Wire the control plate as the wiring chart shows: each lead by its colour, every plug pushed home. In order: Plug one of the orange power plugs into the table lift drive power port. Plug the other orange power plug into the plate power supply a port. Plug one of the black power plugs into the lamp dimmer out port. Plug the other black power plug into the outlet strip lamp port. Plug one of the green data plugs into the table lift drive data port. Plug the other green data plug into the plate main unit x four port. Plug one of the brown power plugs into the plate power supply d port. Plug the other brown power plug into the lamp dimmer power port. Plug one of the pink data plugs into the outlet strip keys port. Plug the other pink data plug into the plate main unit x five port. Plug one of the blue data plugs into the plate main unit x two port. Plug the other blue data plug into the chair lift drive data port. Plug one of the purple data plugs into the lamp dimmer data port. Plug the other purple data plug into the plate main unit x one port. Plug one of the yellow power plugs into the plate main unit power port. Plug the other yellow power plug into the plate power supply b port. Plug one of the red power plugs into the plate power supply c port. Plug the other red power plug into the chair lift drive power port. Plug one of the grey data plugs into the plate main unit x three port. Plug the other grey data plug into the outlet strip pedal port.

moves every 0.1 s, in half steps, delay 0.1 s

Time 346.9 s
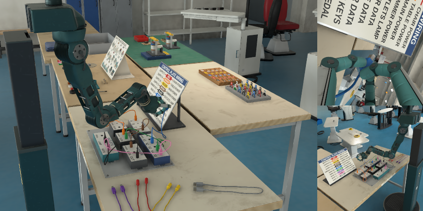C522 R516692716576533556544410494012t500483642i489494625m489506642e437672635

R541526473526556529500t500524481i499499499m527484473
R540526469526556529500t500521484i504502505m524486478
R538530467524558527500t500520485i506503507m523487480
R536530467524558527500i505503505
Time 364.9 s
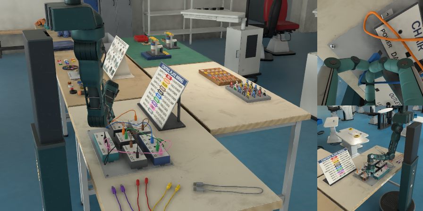C522 R430718715500600500576500435001t500490636i506503634m491505637e436674639

R523482509
R527486509
R530490510t500504497i498499499m506497496
R527494509
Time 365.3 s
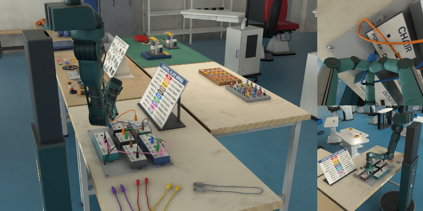C522 R435715717500600500576500435001t500490637i506503634m491505637e438673642

R521498507
R513496504
R506490501
R500480500
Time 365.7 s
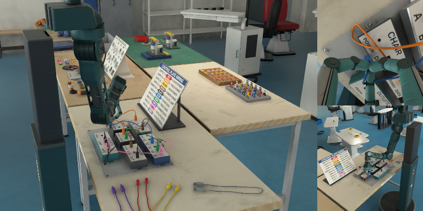C522 R440714718500600500576500435002t500489637i506503634m491505637e439673644

R498474500
R498478500
R500488500
Rt500504498
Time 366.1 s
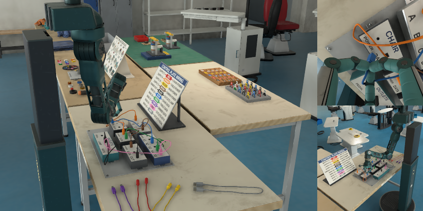C522 R439709718500600500576500435001t500490636i506503635m492505637e440672645

hold
hold
R507482489494500513500
R515466478489500526500i498499499
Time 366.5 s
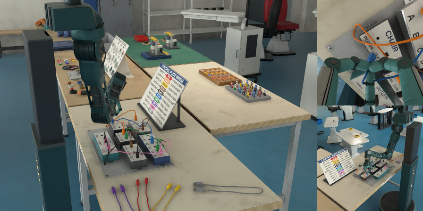C522 R440709718500600500576500435001t500490636i506503635m492505637e440672646

R527474476490500530500
R534496480491502525500
R525514487494502517500
R509522495497500506500
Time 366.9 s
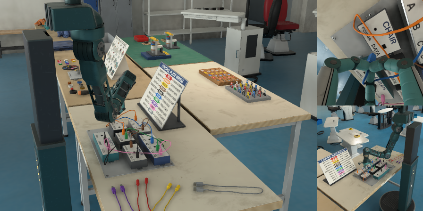C522 R444705714482598493575509435001t500490636i506503635m492505637e445671648

R500526498
R500524500
R508516503
R515508506
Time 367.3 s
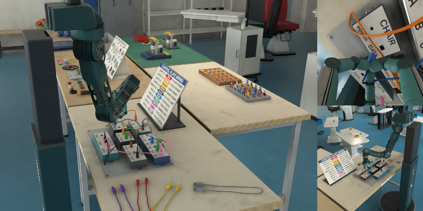C522 R445709713479597492575511435001t500490636i506503635m492505637e445671647

R519502508
R519500508
R519500506
R517500504
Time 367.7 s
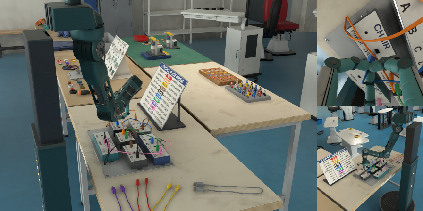C522 R449711714479597492575511435001t500490636i506503635m492505637e447671649

R510500503
R504500501
hold
hold
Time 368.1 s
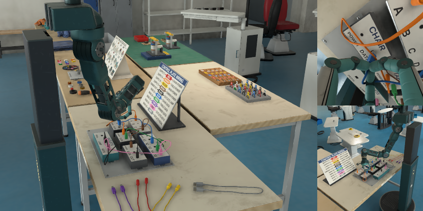C522 R451711715479597492575511435001t500490636i506503635m492505637e448670650

R494480499499520504500
R490466497499538510500
R498478496499540510500
R508500497499530506500
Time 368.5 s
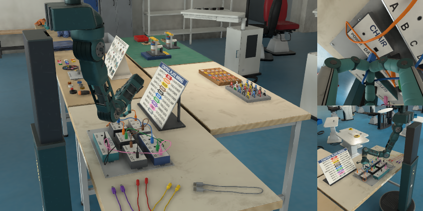C522 R450706715474596496562513423001t500490636i506503635m492505637e447671648

R510514501498516502500
R504518501
hold
hold
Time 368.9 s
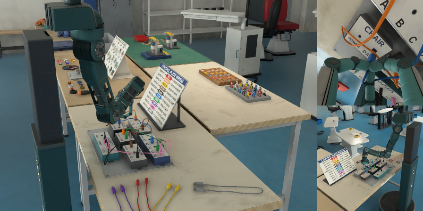C522 R451709715472596497554514417001t500490636i506503635m492505637e447672645

hold
hold
R500506500
R500512500
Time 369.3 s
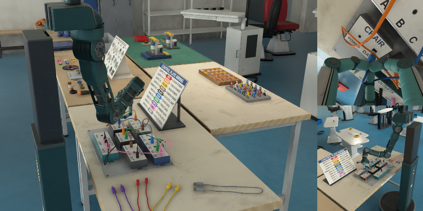C522 R451709715472596498554514417001t500490636i506503635m492505637e447672645

R500512500
R500508500
R500506500
R500506500
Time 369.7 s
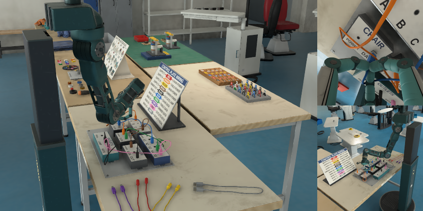C522 R451711715472596497554513417001t500490636i506503635m492505637e447672645

R500508500
R500508500500502498500
R498508498501502490500
R496508499501500480500
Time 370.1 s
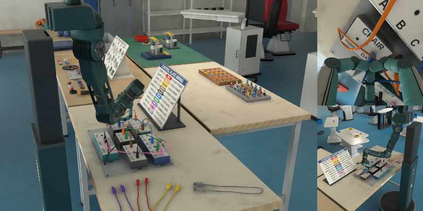C522 R451712715473596498553513416001t500490636i506503635m492505637e446672644

R496508499501500476500
R498508496501500474500
R498510496501500474500i497498498m506496496
R498512498501500476500t500505497i496498497m507496495
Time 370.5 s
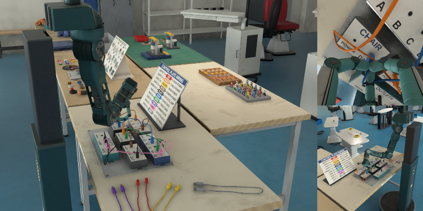C522 R451713715490600499555505417001t500490636i506503635m491505637e443673642

R498512498500500484500t500506497m508495495
Rt500506496i495497496m509495494
hold
Rt500507496i494496495m510494493
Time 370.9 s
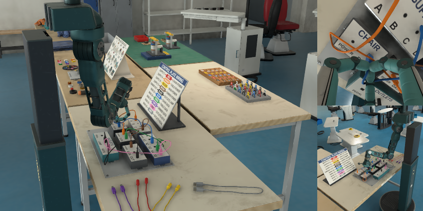C522 R451713715499600500555500417001t500490636i506503635m491505636e441674640

Rt500508496i493496495
R499514496t500508495i492496494m511494492
R499520496496500501500t500509494m512493491
R499524494494500501500i491495493
R499526494t500510494m513492490
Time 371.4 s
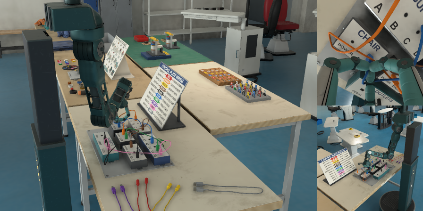C522 R451714715499600499555500416001t500490636i506503634m491505636e441674640

R497526492i490494492
R497526492t500511494m514492489
R497528492t500511493i489494491m515491488
hold
Rt500512492i488493490m516491487
hold
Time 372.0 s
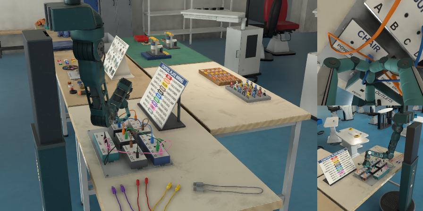C522 R451715715499600500555500416002t500490635i506504634m491505635e441674640

R497524492i487493490m517490487
R499512496498500500500t500507496i493496494m511494492
R500502498500500500500t500497500i504502500m499500498
R500500500t500489502i512507503m491505501
Rt500487502i514508503m489506501
R498496498i511506503m488507502
